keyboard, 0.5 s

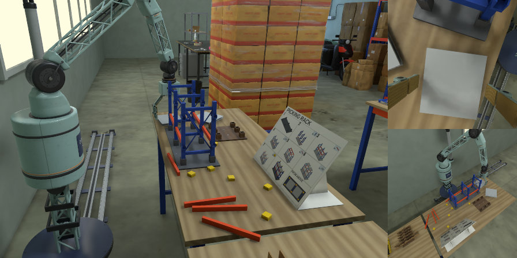R -151 632 1797, 0 100 0, -93 0 -37, 168. Base. Camera 658, 0 37 93, 100 -1 0

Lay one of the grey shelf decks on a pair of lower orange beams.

> f2 s1 x28
